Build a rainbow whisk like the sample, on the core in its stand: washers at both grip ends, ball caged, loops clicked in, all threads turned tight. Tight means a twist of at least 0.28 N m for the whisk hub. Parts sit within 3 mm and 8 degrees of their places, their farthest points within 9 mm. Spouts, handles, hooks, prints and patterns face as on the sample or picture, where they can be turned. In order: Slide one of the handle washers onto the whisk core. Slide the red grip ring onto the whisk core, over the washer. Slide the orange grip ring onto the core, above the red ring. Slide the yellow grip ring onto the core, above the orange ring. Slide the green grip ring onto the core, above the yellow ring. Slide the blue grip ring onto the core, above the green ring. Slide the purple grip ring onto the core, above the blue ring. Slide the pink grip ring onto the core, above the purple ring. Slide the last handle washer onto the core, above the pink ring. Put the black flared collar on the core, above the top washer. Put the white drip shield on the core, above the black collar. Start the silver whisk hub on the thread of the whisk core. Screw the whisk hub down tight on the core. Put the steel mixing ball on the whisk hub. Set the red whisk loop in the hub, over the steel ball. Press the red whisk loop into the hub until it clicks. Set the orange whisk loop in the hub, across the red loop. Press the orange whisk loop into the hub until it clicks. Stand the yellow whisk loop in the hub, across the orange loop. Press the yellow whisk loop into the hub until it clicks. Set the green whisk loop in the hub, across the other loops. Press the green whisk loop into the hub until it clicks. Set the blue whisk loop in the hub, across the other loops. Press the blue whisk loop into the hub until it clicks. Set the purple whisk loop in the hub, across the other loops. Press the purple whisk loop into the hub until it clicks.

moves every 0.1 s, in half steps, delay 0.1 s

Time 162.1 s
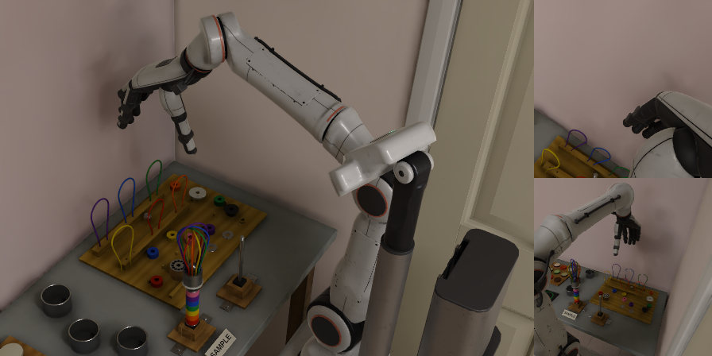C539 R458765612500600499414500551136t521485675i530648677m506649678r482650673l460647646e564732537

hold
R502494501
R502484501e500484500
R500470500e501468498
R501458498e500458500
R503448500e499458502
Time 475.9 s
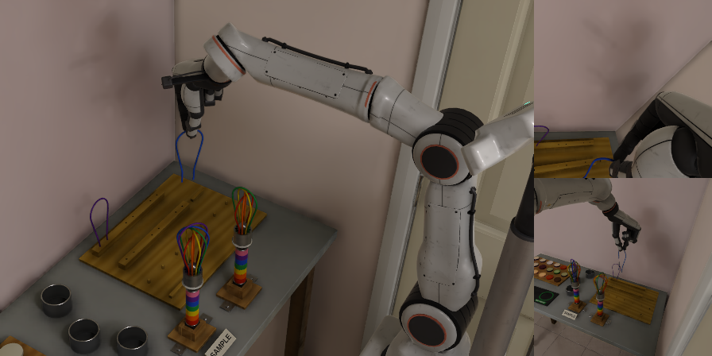C539 R477757608496600503465496594000t521556677i523577678m509563594r486559584l469558576e584703528

R571436445498536496500
R572440440498536496500
R573446436498536496500
R568456432498536496500
R560470433498532496500
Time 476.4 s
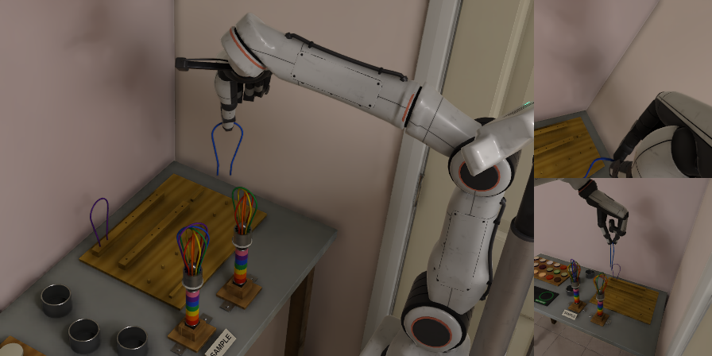C539 R496740593497600505498495600000t521556677i523577678m509563594r486559583l469558576e596702521

R542486444500524494500
R524498463500514494500
R510504482
R504502495497502497500
hold
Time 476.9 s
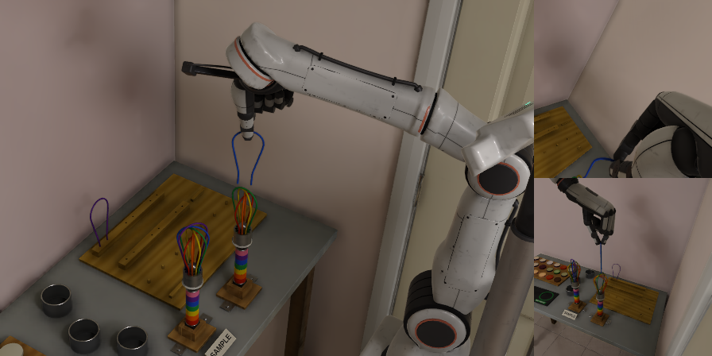C539 R504738582499600506514494599000t521556677i523576678m509563594r486559583l469558576e602702520

hold
R502500501498500499500
R502500501498500499500
R500500503497500497500
R499500502495500496500
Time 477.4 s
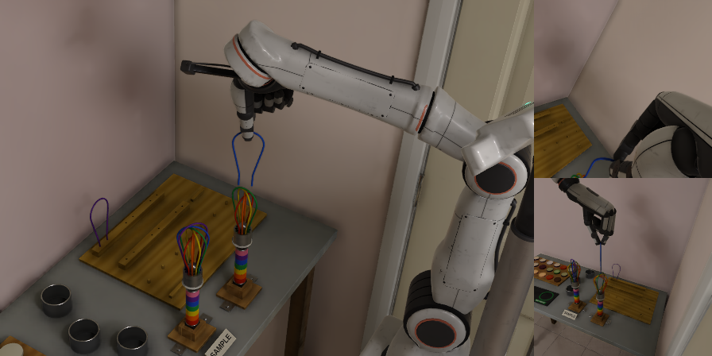C539 R504738582500600505514495599000t521556677i523576678m509563594r486559583l469558576e601702520

R499506502
R502512501
R503520503
R502528501
R500544500
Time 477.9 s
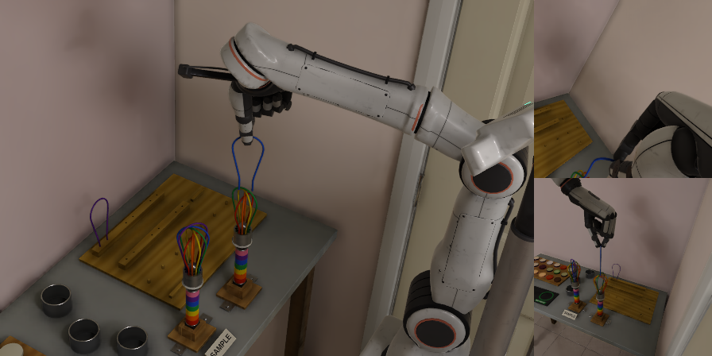C539 R504741583502600503514497599000t521556677i523576678m509563594r486559583l469558576e600702520

R501560498
R503570500
R503568500
R503562500
R503554500
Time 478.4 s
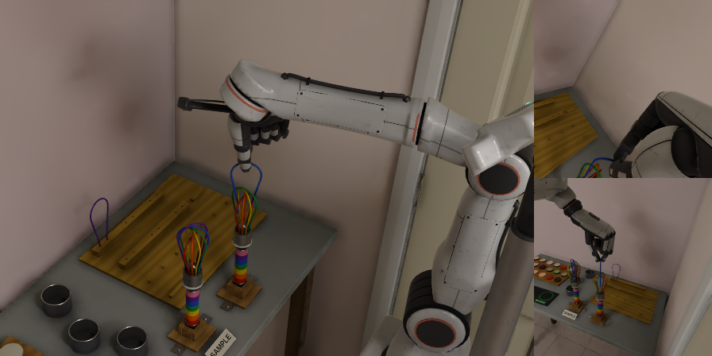C539 R504758582502600503514497599000t521556677i523576678m509563594r486559583l469558576e602702520

R502538501
R502522501
R502510501
hold
hold
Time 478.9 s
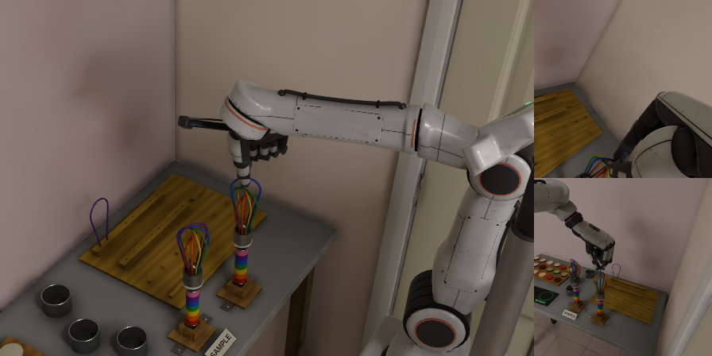C539 R504766582502600503514497599000t521556677i523576678m509563594r486559583l469558576e603702520

hold
hold
hold
hold
hold
R502500501
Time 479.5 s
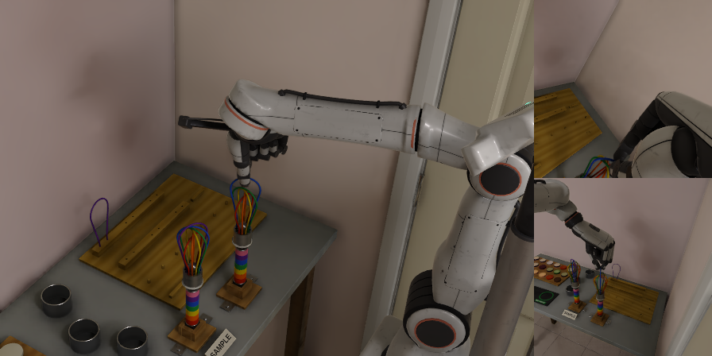C539 R504766582502600503514497599000t521556677i523576678m509563594r486559583l469558576e603702519

R502502501
R502504501
R502504501
R502504501
R502504501
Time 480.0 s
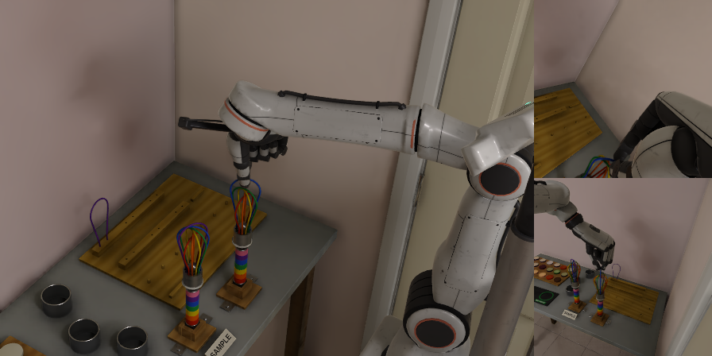C539 R504767583502600503514497599000t521556677i523576678m509563594r486559583l469558576e603702519

R500506500
R501508498
R503508500
R502508501
R502508501
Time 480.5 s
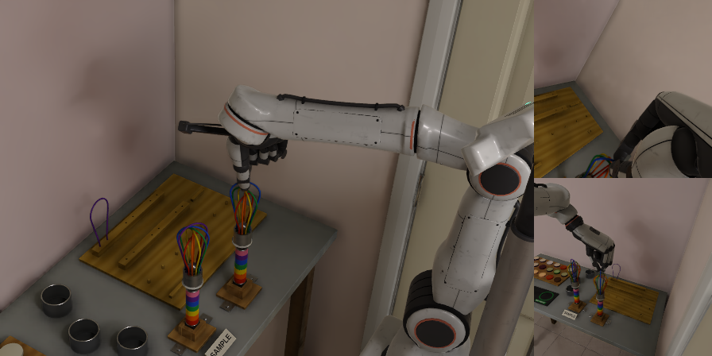C539 R504769583502600503514497599000t521556677i523576678m509563594r486559583l469558576e603702520

R502510501
hold
R501502498
R501500498
hold
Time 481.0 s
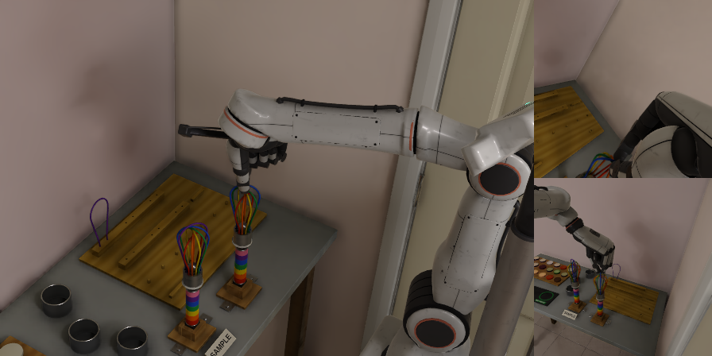C539 R504771583502600503514497599000t521556677i523576678m509563594r486559583l469558576e603702520

hold
Rt500503499i500498499
Rt500499500i500499500
Ri500501500
Rt500498500i500502500
Rt500498500
Rt500497500i499503500
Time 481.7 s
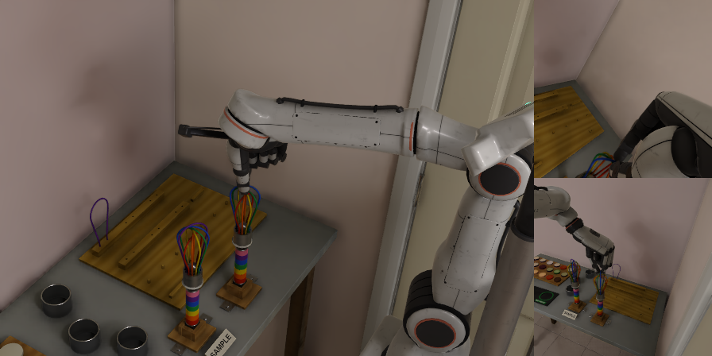C539 R504771583502600503514497599000t521554677i523578678m509563594r486559583l469558576e603702520

Rt500496500i499504500m500500503r500499503l500499502
Ri499504500r500498507l500500504
Rm500500503l500500504
Rm500500503r500499506l500500502
R502498501497500500500m500500503l500500502
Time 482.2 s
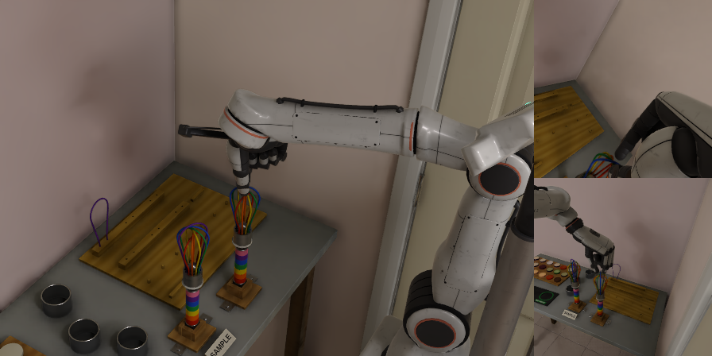C539 R504771583502600503514497599001t521550677i523582678m509563597r486557589l469558580e603702520

R502494504493500502500i500501500m500500503r500500503l500500502
R503490508486500504500m500500503
R504484511479502506500m500500503l501499501
R506484518475502505500m500500503l501499501
R508490528472500505500
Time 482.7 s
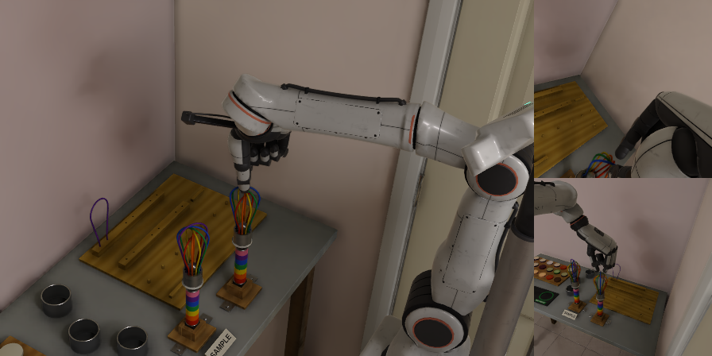C539 R504769583499600493515507599002t521550677i523583678m509563602r486557594l469557582e602702519

R509500529478500505500m500499502l500499501
R507510522486500504500
R504516511493500502500m500499502l501499501
R502516504l501499501
R502516501
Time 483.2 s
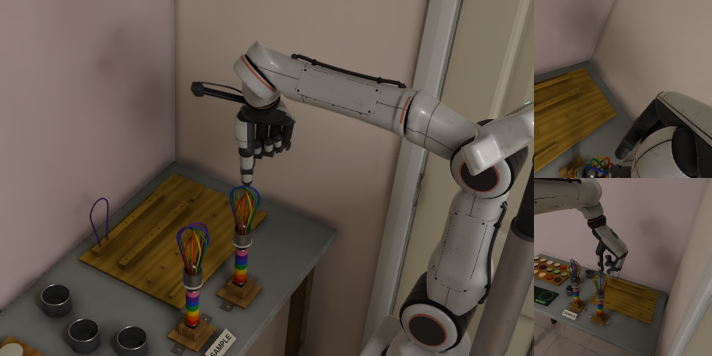C539 R505770588496597475515525596001t521550677i523583678m509562605r486557594l469556583e598702520

R503516500
R503518500
R501518498t501501500
hold
hold
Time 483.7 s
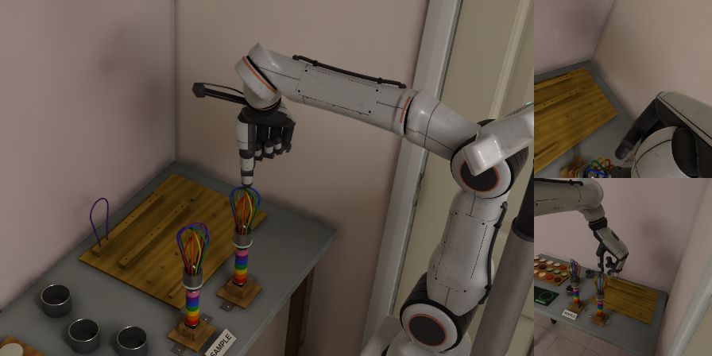C539 R505771588495597475514526596003t520548677i523583678m509562606r486557594l470555584e598702520

R501508496505500497500t502503499
R501498496512500495500
R501478493522500495500
R498460493527498496500
R487462497525494498500t500500501
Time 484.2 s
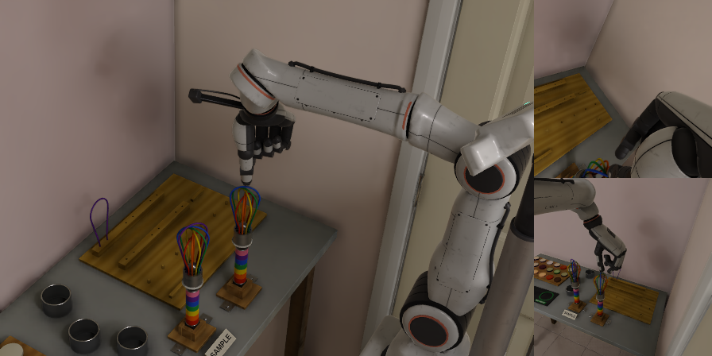C539 R505768588498599485515515598000t522551676i523583678m509562606r486557594l470555584e599702519

R469482505521486497500t500499500
R447510515513476498500t499499500
R427530524508468499500
R420544529504464501500
R418548528500464503500
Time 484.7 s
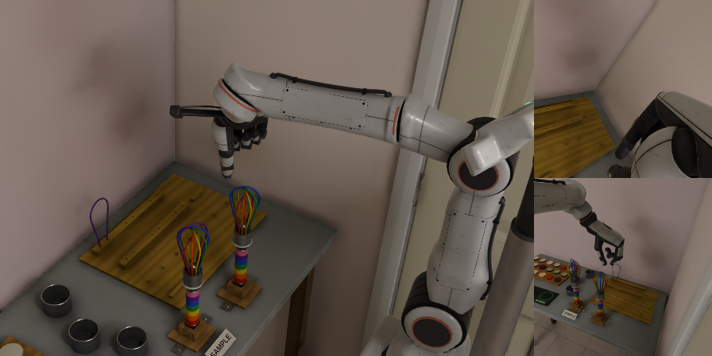C539 R492768592501600499495501600001t521550676i523583678m509562606r486557594l470555584e596702521

R417548529499464504500
R419548531500462503500
R419548531502462504500
R419548531500464506500
R420548529500464506500
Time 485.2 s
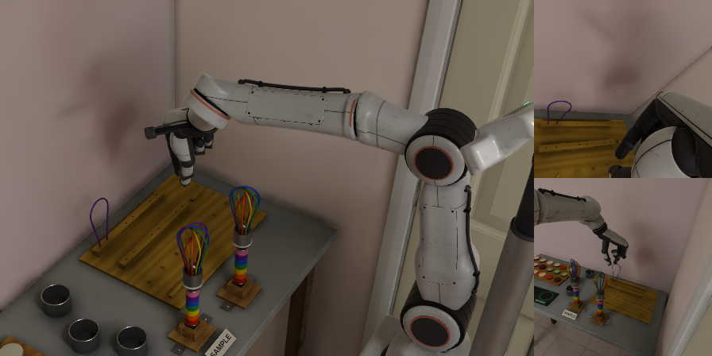C539 R470782600502600499461502592001t521550676i523583678m509562606r486557594l470555584e581703528

R420548529500464506500
R419546531500464506500
R420546532500464506500
R419548531502462504500
R419548531502462504500
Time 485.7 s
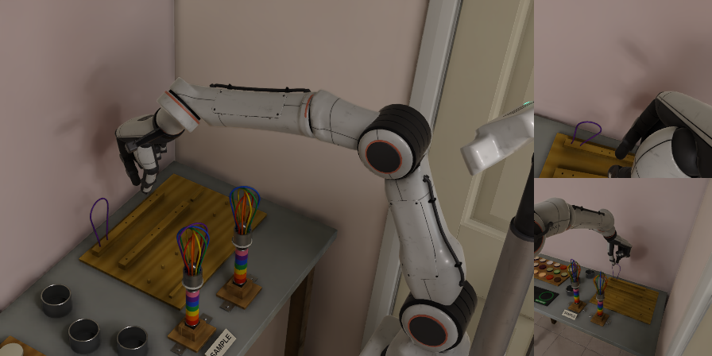C539 R447795607502600499432502574001t521550676i523583678m509562606r486557594l470555584e564709538

R423546529500466506500
R433540527500470506500
R449528522500476506500
R469516515499486504500
R486506507499494504500
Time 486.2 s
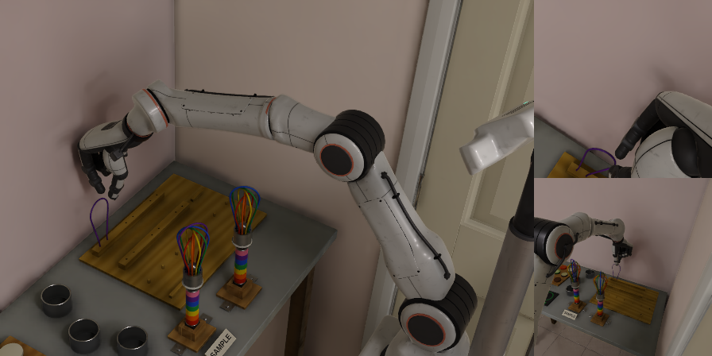C539 R429806614501600499415502552001t521550676i523583678m509562606r486557594l470555584e548720549

hold
hold
hold
R494500495
R487502491502500501500
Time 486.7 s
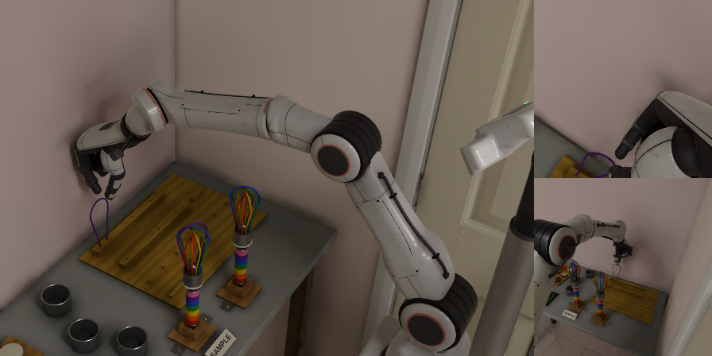C539 R428806614500600499414501551001t521550676i523583678m509562606r486557594l470555584e546722551

R487510491
R492514494
R500516497
R503512500t500502500i500499500
R503508500t500504500i500496500
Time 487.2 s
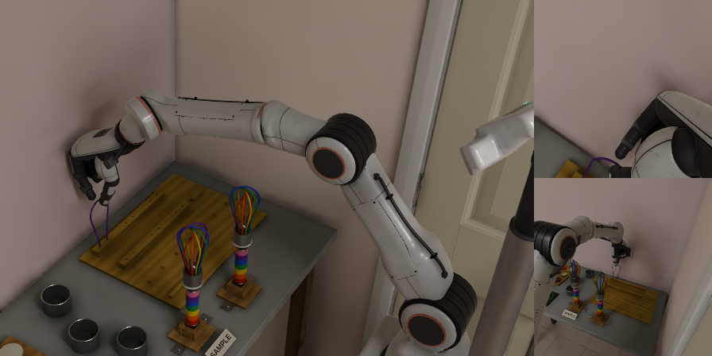C539 R425810612500600500414500551001t521550676i523583678m509562606r486557594l470555584e544723551

hold
Rt500504500i500496500
Rt500503500i501496500
Rt500503500i501496500
Rt500503500i501496500
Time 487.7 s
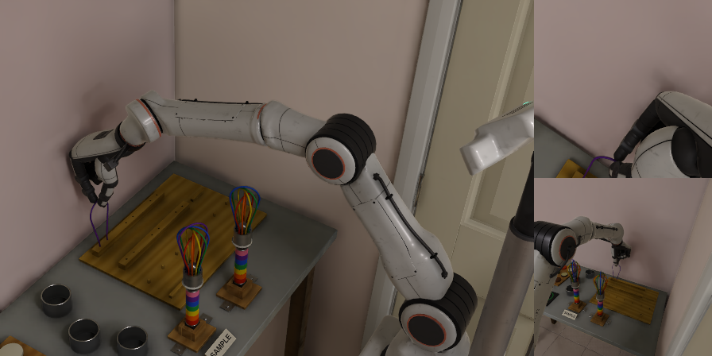C539 R425811612500600500414500551000t521555676i523578678m509562606r486557594l470555584e544723551

Rt500502499i500498499m500500499
R503488500t500504498i500496498m500500496r500500496l500501497
R503476500m500499495l501501496
R503456500t501505499i501495499m500500495r500500496
R507442498500502500500m500500495r500500496l501501497
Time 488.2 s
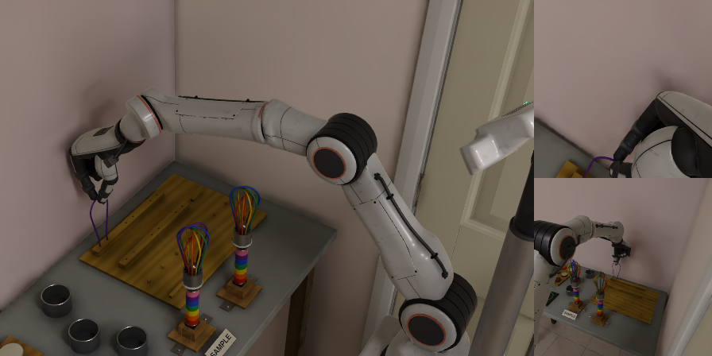C539 R425808612500600499414500551000t521556676i523577678m509561602r486557590l470556581e545723550

R528424492500506500500m500500495r500500496l500501497
R548414483500510500500m500500496r500501496l500501497
R565410479502514501500m500501497l500501498
R573420476500518500500
R577424474500518500500r499502498
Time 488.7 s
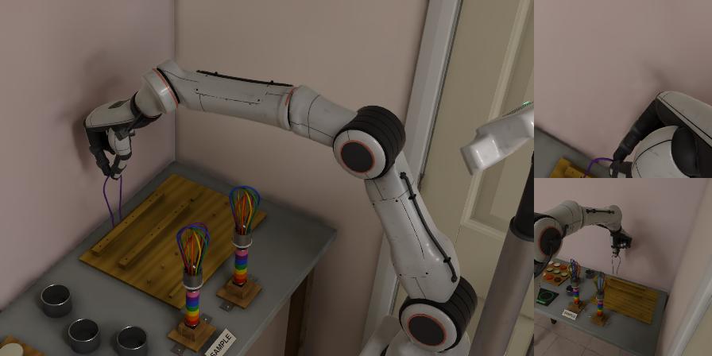C539 R435787609498600500419498558000t522556676i524576678m509562595r486558585l469558577e555714544

R582424472500518500500
R582426472500518497500
R582428472500520497500
R582428472500520497500
R583426471500518497500
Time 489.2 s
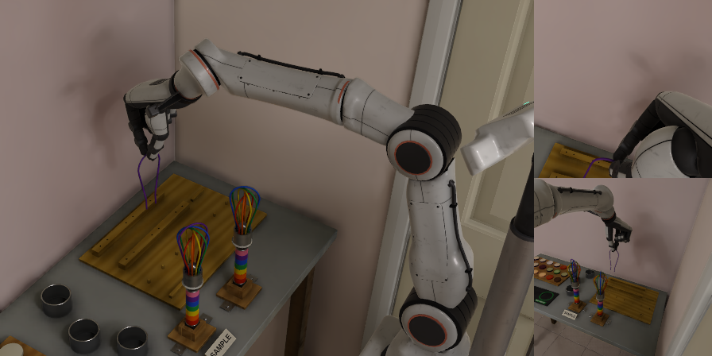C539 R457767602496600501431497572000t522556676i524576678m509563595r486559584l469558576e575705533

R581428469500518497500
R584428469500520497500
R585432468500520497500
R585434468500520497500
R587438466500520497500
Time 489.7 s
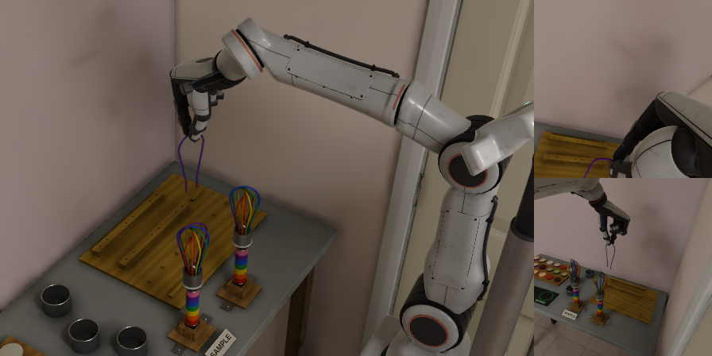C539 R479748594496600503445496583000t522556676i524576678m509563595r486559584l469558576e593702522

R586442463500520497500
R588450459500520497500
R581462461500518497500
R561478468500514497500
R539494478500510497500
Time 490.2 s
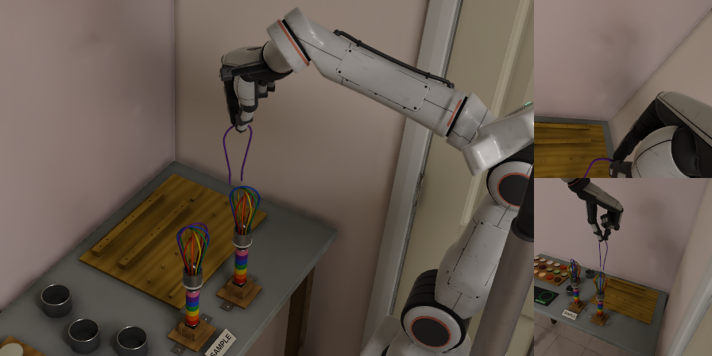C539 R501735584495600504461494592000t522556676i524576678m509563595r486559584l469558576e611703515

R516502490
hold
hold
hold
hold
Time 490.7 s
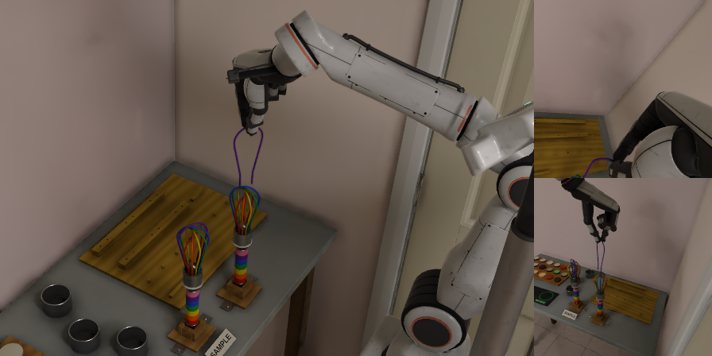C539 R504735582497600505464495593000t522556676i524576678m509563595r486559584l469558576e615704514

R503500500501500498500
R502500501504500501500
R502506501
R500514500
R500522500
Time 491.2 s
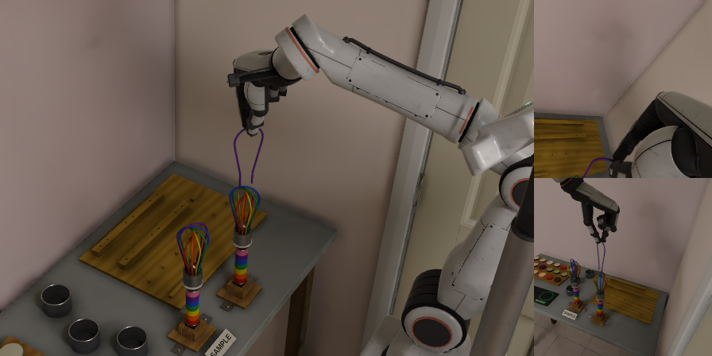C539 R505736583496600506464493593000t522556676i524576678m509563595r486559584l469558576e615705514

R500532500
R502548501
R502564501
R503572500
R501572498
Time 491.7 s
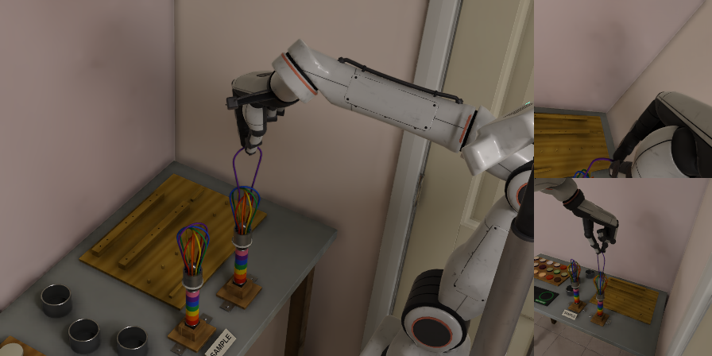C539 R504749583497600506464493593000t522556676i524576678m509563595r486559584l469558576e618705513

R500566500
R500556500
R502540501
R502522501
R502508501
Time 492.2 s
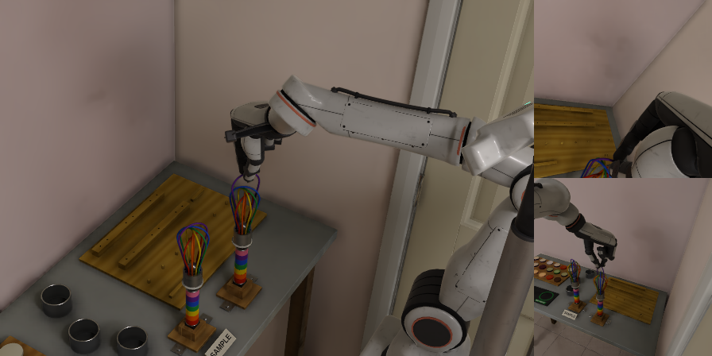C539 R504764583497600506464493593000t522556676i524576678m509563595r486559584l469558576e620706512

hold
hold
R500500500
R500502500
R500504500500498500500
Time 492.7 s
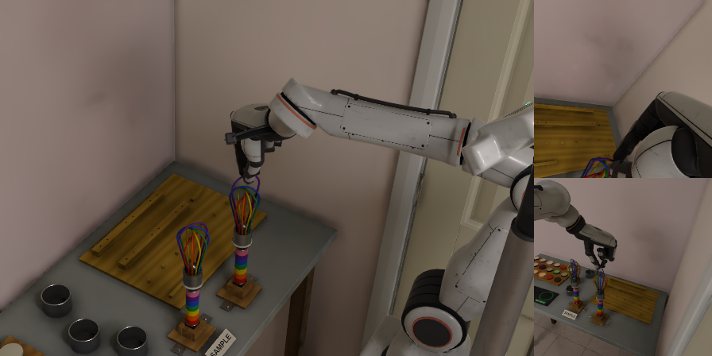C539 R504764582496600506464493593000t522556676i524576678m509563595r486559584l469558576e620706512

R502504501
R502504501
R502504501
R500504500
R500506500
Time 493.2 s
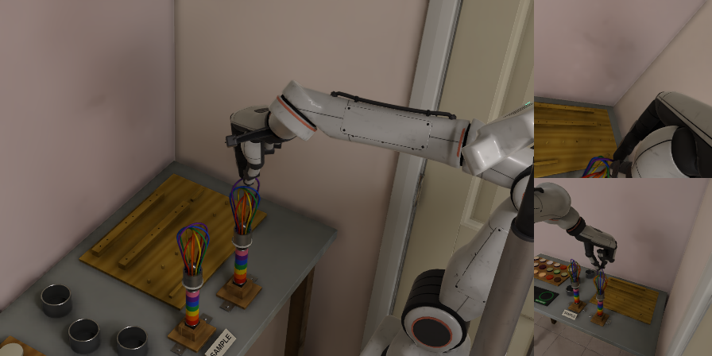C539 R504766583496600506463493593000t522556676i524576678m509563595r486559584l469558576e620706512

R500508500
R502510501
R502510501
R502510501
R502508501
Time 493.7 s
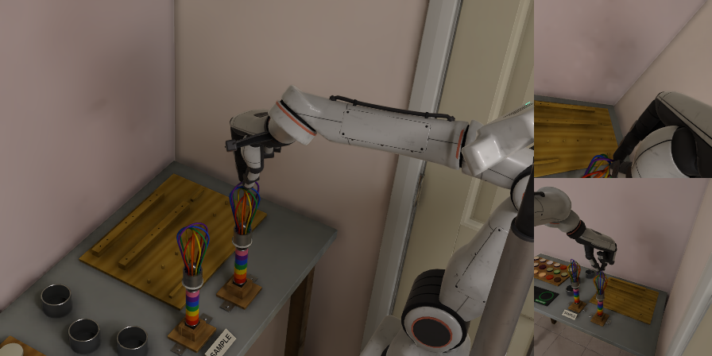C539 R504768583496600506463493593000t522556676i524576678m509563595r486559584l469558576e620706512

R500504500
hold
hold
R502500501
Rt501504499i500497499
Rt500501500i500499500
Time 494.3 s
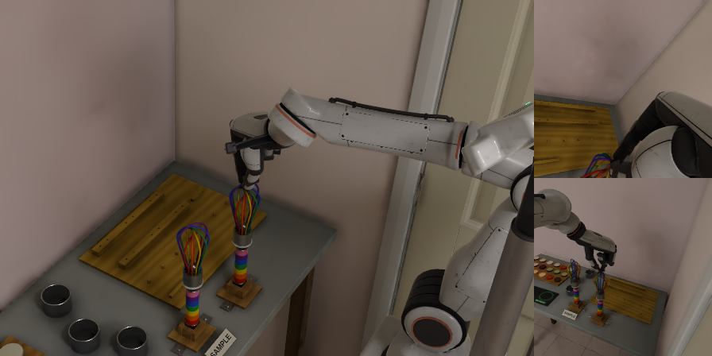C539 R504769583496600506463493593000t522556676i524576678m509563595r486559584l469558576e620706512

Rt500499500i500501500
Rt500499500i500501500
Rt500498500i500502500
Rt500497500i500503500
Rt500495500i499505500m500500502r500499501l500499501
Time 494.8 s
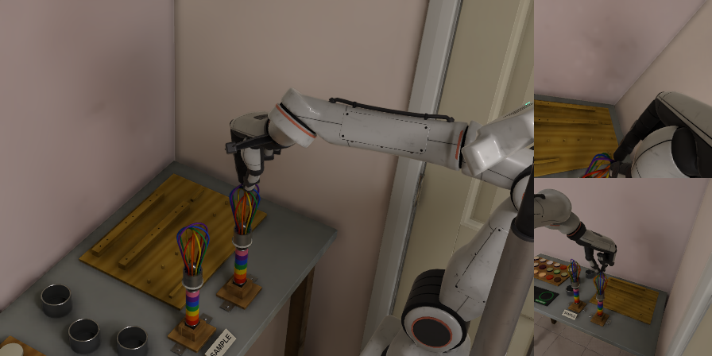C539 R504769583496600506463493593000t521554677i523578679m509563595r486559584l469558576e620706512

Rt500497500m500500503r500498504l500499502
Rt500498500m500501505r500499507
Rm500500503r500499506l500500502
Ri500501500m500500503r500501504l501500502
R500496500496500499500m499500503r500500503l501500502
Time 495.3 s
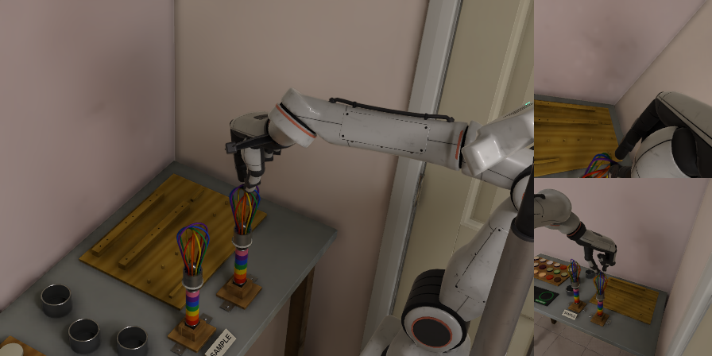C539 R504769583496600506463493593002t521550677i522583679m509563600r486557591l469557579e620706512

R499492504491500495500m499500503l501500502
R498488509481500492500m500500503l500500502
R495486512474500488500l500500502
R492490522471500488500m500499502l500500502
R490496531472500489500l501499502
